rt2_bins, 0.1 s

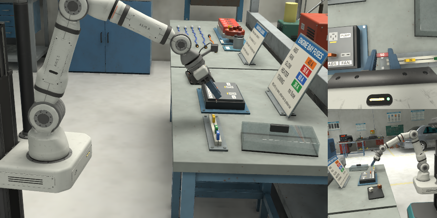R 656 87 97, 61 7 -79, 13 -99 1, 26. Base. Camera 668 -1501 607, -12 93 -34, 99 14 3

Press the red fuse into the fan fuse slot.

0 128 144 129 128 128 128 254 128 128 128
